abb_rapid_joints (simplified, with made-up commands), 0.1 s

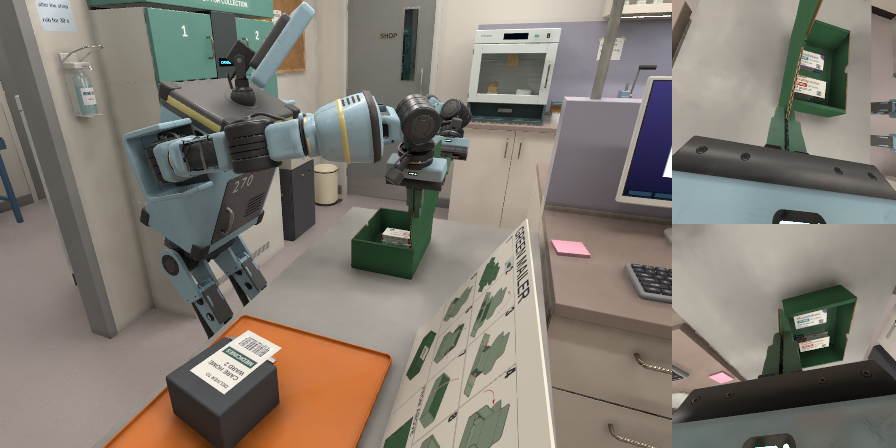R joints 129 21 -96 47 -65 92 -62, 649 -176 193, -2 27 -96, -100 0 2, 2. L joints 117 28 -80 53 121 -84 -63, 646 151 174, -2 -63 -77, -100 0 3, 2. Torso joints 429. Base. Camera 817 -966 506, -37 84 -40, 91 41 -1
T_ROB_R: MoveAbsJ [129.0,20.7,-96.3,47.2,-64.6,92.4,-61.7], v10, fine, tool0;
T_ROB_R: g_MoveTo 1.9;
T_ROB_L: MoveAbsJ [116.7,28.1,-79.8,53.1,120.9,-84.3,-63.3], v10, fine, tool0;
T_ROB_L: g_MoveTo 2.1;
Set_torso [429.1];
Set_base [0.0,0.0,0.0];

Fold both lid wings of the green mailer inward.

T_ROB_R: MoveAbsJ [129.7,23.2,-96.7,52.8,-64.9,89.8,-53.6], v300, fine, tool0;
T_ROB_R: g_MoveTo 0.0;
T_ROB_L: MoveAbsJ [116.5,32.2,-80.2,61.7,119.3,-78.8,-54.9], v400, fine, tool0;
T_ROB_L: g_MoveTo 0.0;
Set_base [0.0,-0.2,0.0];
